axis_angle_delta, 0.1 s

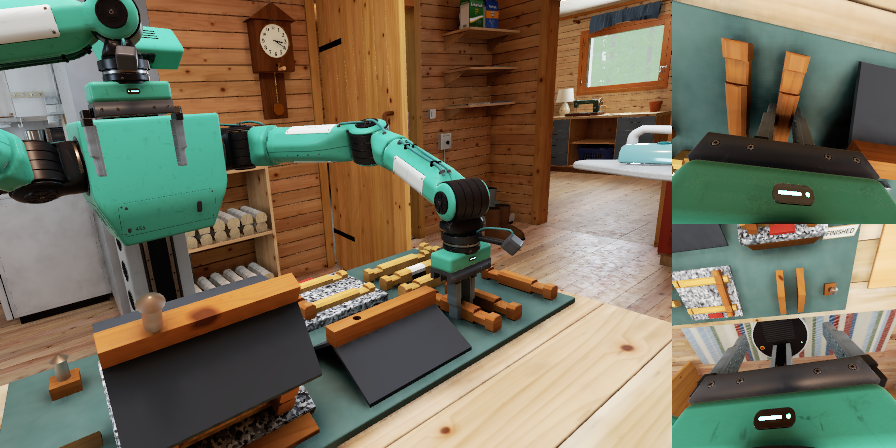R 485 -126 1102, 0 0 -100, 0 -100 0, 110. L 779 299 787, 0 0 -100, -8 -100 0, 23. Camera 1182 -295 1151, -76 60 -26, 63 77 -8

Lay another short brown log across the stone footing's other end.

right position: 0.0 0.0 0.0; rotation: 0.22 -0.98 -0.01 0.1
left position: -0.5 -0.2 2.8; rotation: -0.08 -0.99 0.06 0.1; gripper: 0.0
